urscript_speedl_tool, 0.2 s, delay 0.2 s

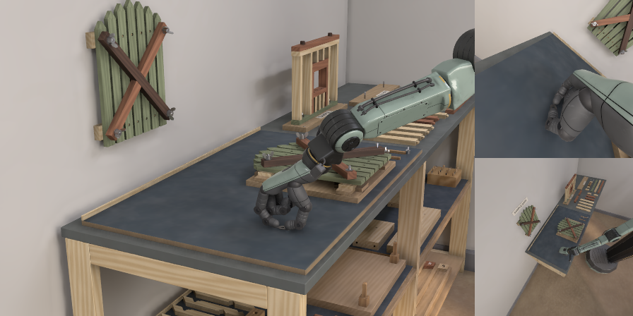R 86 571 1323, 0 100 0, -88 0 48, 3, tips 22 39 128, 24 71 130, 8 53 81, -14 49 73. Base. Camera 580, -1 29 96, 100 2 0

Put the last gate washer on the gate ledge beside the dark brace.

speedl(in_tool([-0.002, -0.003, -0.089, 0.00, 0.00, 0.00]), a=5)
rq_move(255)
set_thumb([-0.004, -0.005, 0.005])
set_index([0.001, 0.003, 0.007])
set_middle([0.000, 0.005, -0.007])
set_ring([0.000, 0.004, -0.009])
set_base([0.000, 0.000, 0.00])
